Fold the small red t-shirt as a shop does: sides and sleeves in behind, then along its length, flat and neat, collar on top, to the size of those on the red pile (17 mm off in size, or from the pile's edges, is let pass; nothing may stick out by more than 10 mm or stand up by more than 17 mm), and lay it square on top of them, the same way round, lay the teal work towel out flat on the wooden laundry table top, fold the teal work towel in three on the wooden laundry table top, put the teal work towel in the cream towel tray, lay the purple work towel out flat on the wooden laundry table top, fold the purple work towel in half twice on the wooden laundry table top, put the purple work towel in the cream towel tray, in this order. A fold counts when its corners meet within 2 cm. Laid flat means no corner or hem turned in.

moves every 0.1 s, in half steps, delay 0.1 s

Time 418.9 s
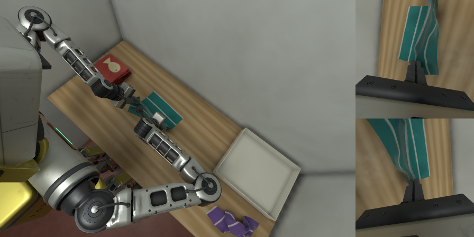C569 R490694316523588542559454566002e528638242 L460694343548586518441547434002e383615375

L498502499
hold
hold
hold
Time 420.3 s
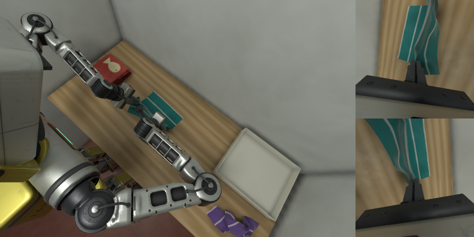C569 R490694316523588542559454566002e528638242 L459694343548586518441547434002e380622376

Le475570496
Le477568492
Le481566488
Le483566484
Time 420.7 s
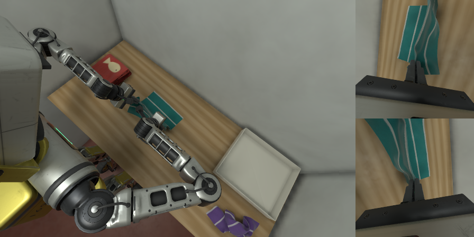C569 R490694316523588542559454566002e528638242 L459694343548586518441546434002e375637375

Le485566481
Le487566477
Le489564474
Le491564470
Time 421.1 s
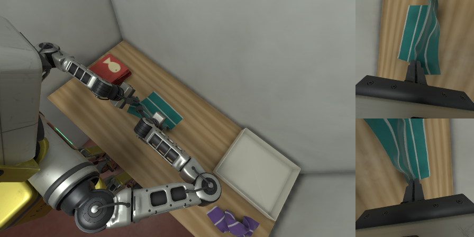C569 R490694316523588541559454566002e528638242 L459694343548586518441547434002e372651371

Le493564467
Le497562462
Le497562458
Le500562453
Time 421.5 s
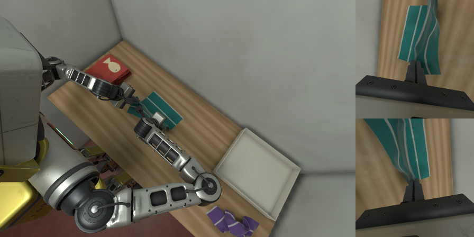C569 R490694316523588541559454566002e528638242 L459694343548586517441547434002e370665364

Le502560449
Le506556446
L500500500501500498500e504546450
R500500500504500497500 L500500500504502493500e491522475
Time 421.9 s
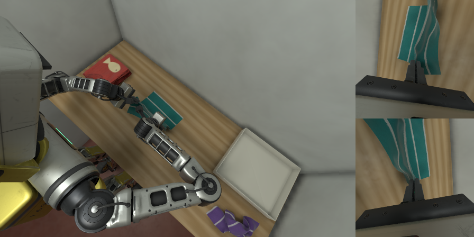C569 R490694316523588542559454566002e528638242 L459694343548586517441547434002e371678353

R501500503506498497500 L501500503506504489500e479502498
R503500504509498496500 L503500504507506486500
R503500504512498495500 L504500502509506482500
R503502504513498493500 L503500504508508480500
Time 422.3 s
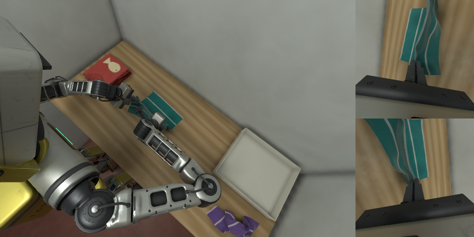C569 R490694317524586545557450565002e528639241 L460694344555582519443553438002e367680350

R504502505513496493500 L504500505509508478500
R506500505514496494500 L503500506509508478500
R504500505514498494500e501500489 L504500505509510478500
R503500504514498491500 L505498503510510476500e458508473
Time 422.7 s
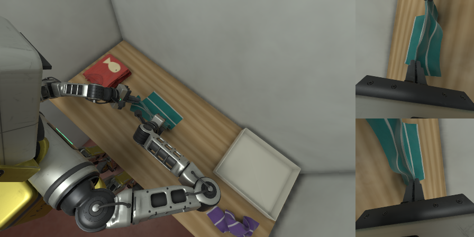C569 R491694318527580554553441561002e528641238 L460694344568571521448566445002e357680349

R502498505514496491500 L505500503509510478500e468546420
R502500505512496495500e505476507 L503502504508508480500e476554399
R500500504511498497500e508436531 L500502504508506484500e476528433
R496498507508498497500e506404557 L501500507507504486500
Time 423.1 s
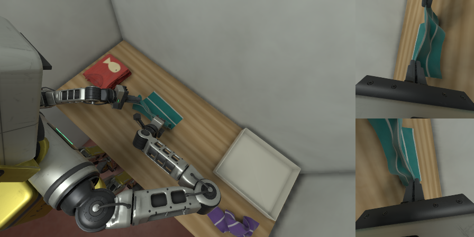C569 R491694318530572562548432555002e528639238 L461694345580557520456577453002e350687335

R504498502501500498500e498402560 L502500505506502489500
R510498498e495436536 Le493502492
R506500497e495476513 L501500498501500498500
Re500498500
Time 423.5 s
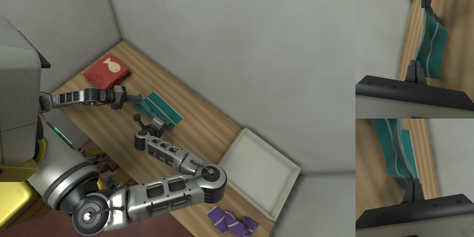C569 R492693319530570565547430554002e529622248 L462694346584550520461582458002e346687331

hold
hold
hold
hold
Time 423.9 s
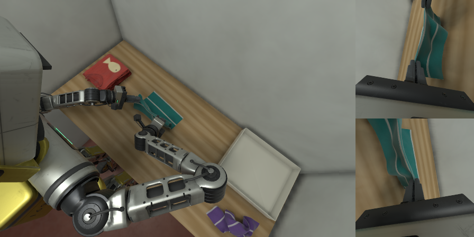C569 R492693319530570564547430554002e529621248 L462694346584550520462582458002e346688331

hold
L502500501
hold
hold
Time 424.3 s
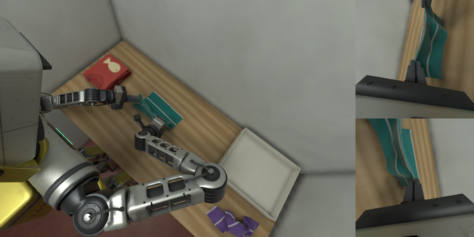C569 R492693319530570564547430554002e529621248 L462694346584550520462582458002e347688331

hold
hold
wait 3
R498504499499500502500 L498506499
R497510496495500504500e501510494 L498514499e495504484
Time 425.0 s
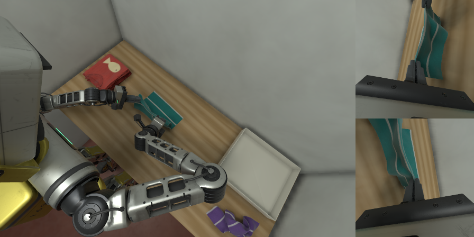C569 R492694319530570564547430554002e529621248 L462694346584550520462582457002e347688331

R496512495493500505500e503514490 L497520496500502500500e494510472
R495510493492500507500e503510490 L497520494e495512466
R490508488492500507500e502504492 L491516491e494512461
R486506484492500507500 L487512486e493512453
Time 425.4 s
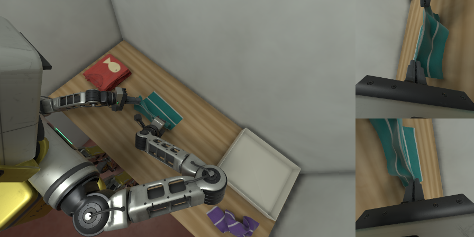C569 R491696318528574561550435557002e529623247 L461698345584550519461582458002e346689326

R483506480492500507500 L485508481e491512448
R483506480495500506500 L482506479e491510443
R485506481495500506500 L482504479e492506446
R485504481493500505500 L484502478497498501500e492504451
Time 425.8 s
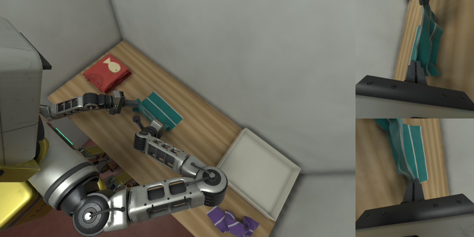C569 R489697315524578557553440560002e529624246 L459700342584550519461582458002e344692315

R486504484493500505500 L486502479e494502456
R487504486495500506500 L486502484499500502500e494502461
R489502487495500504500 L487502486e495500466
R491500491496500503500 L490500488e496498473
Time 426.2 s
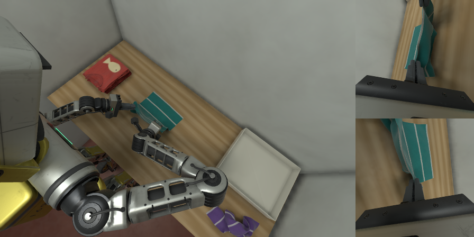C569 R485698311521582553555445563002e529623245 L455700338584550519461581457002e342692306

R496502495 Le499500486
R498502499499500502500
L500500500
hold
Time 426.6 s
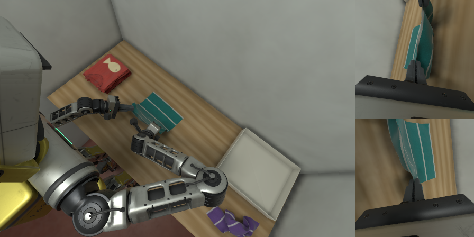C569 R484698309519583552556448564002e529623245 L453700336584551519461581457002e342692302

hold
hold
hold
hold
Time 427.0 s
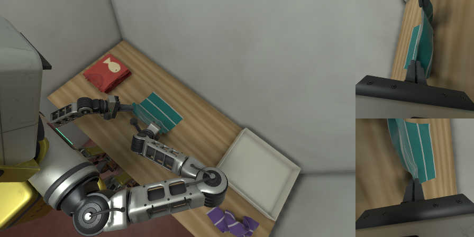C569 R484698309519584552557448564002e529623245 L453700336584551519461581457002e342692302

hold
hold
R497504496 L500500500496500503500
R497508494497500501500 L500500500494498508500
R495510493 L500500500492498511500
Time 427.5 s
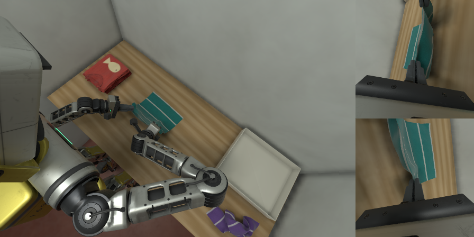C569 R484699309519584551557448564002e529624245 L453700336583553518459580455002e342692302

R493512492496500503500 L500500500490498511500
R491512491 L500502500489498512500
R490514488 L499502497488498514500
R490514488497500501500 L499502497487498516500
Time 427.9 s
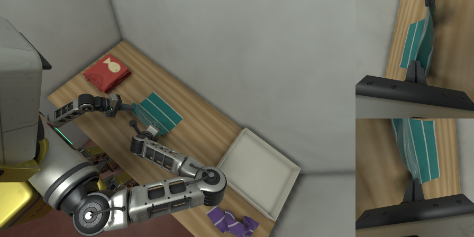C569 R482701307518585550557450565002e529625246 L453701336577561516453572449002e347694304

R489516487 L498504499486496518500
R489518487497502501500 L498506499485496519500
R490518485496502503500 L497506496485496519500
R491520486495500502500 L492512489489496517500
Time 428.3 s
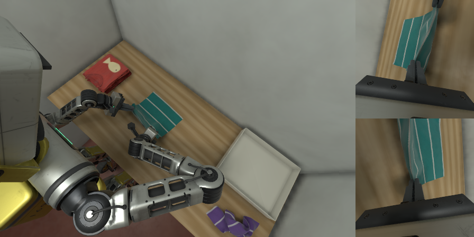C569 R480705304517586548558452565002e529628247 L453701335568572510446560440002e355696307

R490522488496500500500 L487520482493496514500e503500508
R489522487496502500500 L482526479496496516500e477490544
R489522490 L481528476497496514500e466478582
R491522491497502501500 L482530479498494512500e467470598
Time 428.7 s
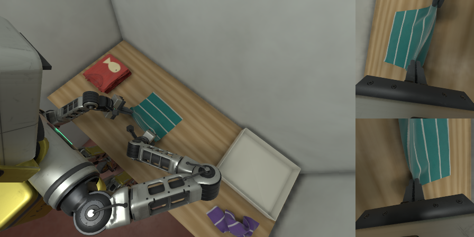C569 R478710301518588545559454567002e528632249 L450706331559580509442550436002e356696312

R492522489496500500500 L485530481498494512500e478466597
R492522489 L486528484499496511500e492464588
R491520491498502499500 L487528486499496511500e501464575
R492518489497502501500 L489528487499496511500e509468565
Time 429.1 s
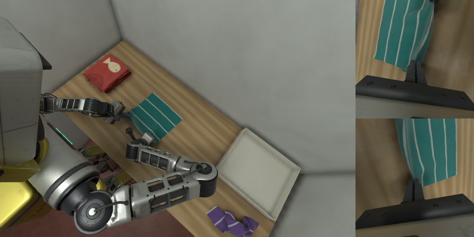C569 R476714299518589543559455567002e527636250 L447711328552585510440545434002e351689332

R493516492497500501500 L489526487500498509500e514470555
R493516492497500501500 L489522487500498509500e517476545
R493512492497502501500 L490516488500498509500e519480533
R494508490497502501500 L490512488500498509500e516490517
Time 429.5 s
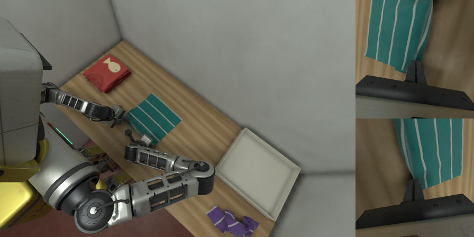C569 R474718297518590541560457568002e526639252 L444717325545589512439540432002e353683344

R493504492497500501500 L490508488501498507500e511498506
R494502495
L499500497499500502500
hold
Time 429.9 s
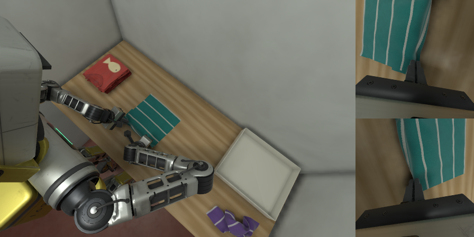C569 R473719296518590540560458568002e525640252 L443719323541590513438538431002e356681347

hold
R502492501496500503500 L500492500497500501500
R502482501495500506500 L500484500496500503500
R501476503492500507500e507468499 L501478503494500503500
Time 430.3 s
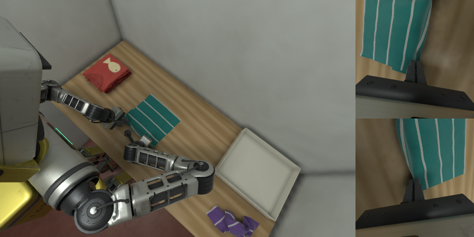C569 R473718296516591538561460569002e526639252 L443718323540591511438536431002e356681347

R501474503492500507500e505464503 L501474503494500503500
R501472503491500509500 L503470504494500503500
R502468501490500511500 L504468502493502505500
R504466502488500510500 L506466505492502507500
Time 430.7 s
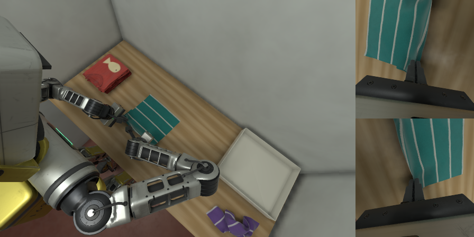C569 R473712296511594532563469571002e527632251 L443712323538592507437531429002e359680349

R504464505488500510500 L505464507492500507500
R506460510488500510500 L509462509492500507500
R510458512489500508500 L511460510489500508500
R515460515491500509500 L514460516489500508500e535480523
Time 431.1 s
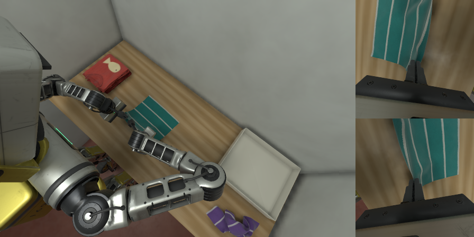C569 R474703298504597524565479573002e528623249 L445704325533594501435523428002e364678352

R518462518491500509500 L517462520491500509500e535468532
R518468521491500509500 L518468521491500509500e535470528
R521474525491500509500 L520474522491500509500e531478519
R524480528491500509500 L525480526491500509500e528476519
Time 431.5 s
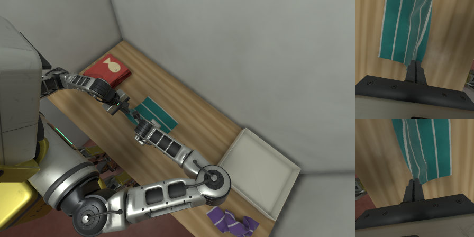C569 R478696302498598517566489574002e529616246 L448696329527596494434514427002e372673358

R528482533491500509500 L528484533491500509500e525466525
R528488533492500507500 L528488533492500507500e526472520
R528492533492500507500 L528492533492500507500
R527498530492500507500 L527498530492500507500
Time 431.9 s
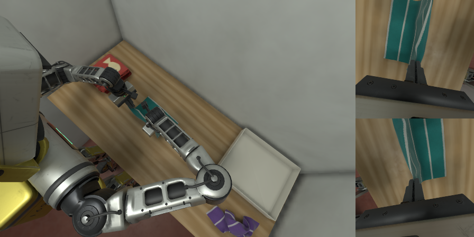C569 R484692309491599511566498575002e528614247 L454693336521597487433505426002e378667362

R526502527492500507500 L525502529492500507500
R523504526492500507500e494500520 L523504526492500507500
R521506525492500507500 L521506525493500505500
R519508524493500505500 L517508523495500506500
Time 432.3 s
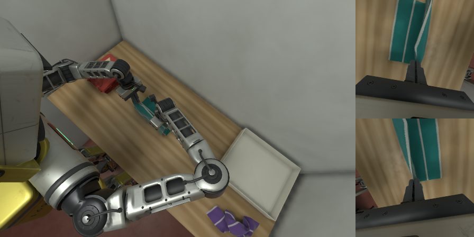C569 R489693315486599504566506575002e527614251 L459693342516597481433496426002e383665363

R517510520495500506500 L517508520495498506500
R514508516495500504500 L514510516495500504500
R511508513495500504500 L513508514496500503500
R507506508 L507506508
